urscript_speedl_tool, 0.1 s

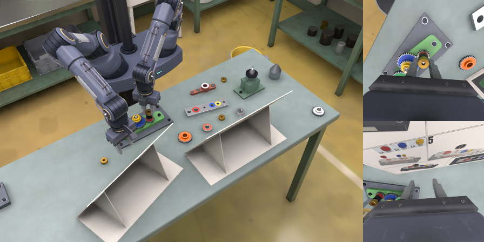R -256 1108 840, 0 100 0, -67 0 -74, 47. L -181 1154 1071, 0 100 0, 94 0 -34, 29. Base. Camera 2091, -2 75 66, 100 3 0

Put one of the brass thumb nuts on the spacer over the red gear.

speedl(in_tool([0.000, 0.000, 0.000, 0.00, 0.00, 0.00]), a=5) # right
rq_move(145) # right
speedl(in_tool([0.003, 0.003, 0.002, 0.00, 0.00, 2.10]), a=5) # left
rq_move(255) # left
set_base([0.000, 0.000, 0.00])
